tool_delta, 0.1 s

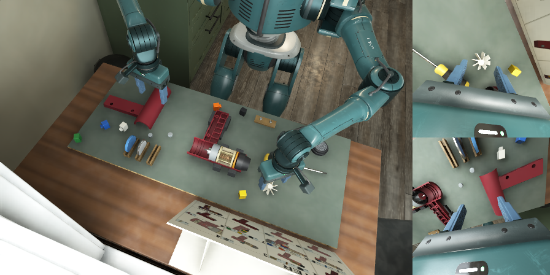R -141 682 580, 0 100 0, -86 0 50, 72. L 224 779 337, 0 100 0, -95 0 -33, 62. Base. Camera 839, 3 85 53, 100 -3 0

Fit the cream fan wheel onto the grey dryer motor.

R500500500 L500500509 B500500500
